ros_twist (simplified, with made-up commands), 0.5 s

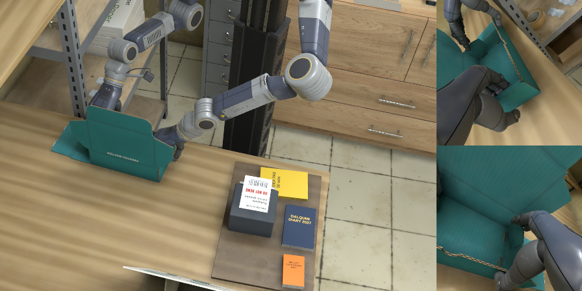R 460 -230 912, 12 4 -99, 99 4 12, 96, tips 12 1 121, 22 113 121, -4 121 122, -14 115 119, -31 112 97. L 440 -40 880, 6 4 -100, -19 98 3, 24, tips 15 -29 124, 21 -68 125, 4 -68 125, -12 -67 121, -27 -69 109. Base. Camera 1413 524 2174, -62 -26 -74, -45 89 6

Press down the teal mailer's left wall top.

right_twist: {linear: {x: 0.000, y: 0.000, z: 0.000}, angular: {x: 0.00, y: 0.00, z: 0.00}}
right_gripper: {position: 0.085}
right_thumb: {thumb_x: 0.000, thumb_y: 0.000, thumb_z: 0.000}
right_index: {index_x: 0.000, index_y: 0.000, index_z: 0.000}
right_middle: {middle_x: 0.000, middle_y: 0.000, middle_z: 0.000}
right_ring: {ring_x: 0.000, ring_y: 0.000, ring_z: 0.000}
right_little: {little_x: 0.000, little_y: 0.000, little_z: 0.000}
left_twist: {linear: {x: -0.001, y: -0.004, z: 0.075}, angular: {x: -0.05, y: -0.02, z: 0.00}}
left_gripper: {position: 0.024}
left_thumb: {thumb_x: 0.000, thumb_y: 0.000, thumb_z: 0.000}
left_index: {index_x: 0.000, index_y: 0.000, index_z: 0.000}
left_middle: {middle_x: 0.000, middle_y: 0.000, middle_z: 0.000}
left_ring: {ring_x: 0.000, ring_y: 0.000, ring_z: 0.000}
left_little: {little_x: 0.000, little_y: 0.000, little_z: 0.000}
cmd_vel: {linear: {x: 0.000, y: 0.000}, angular: {z: 0.000}}
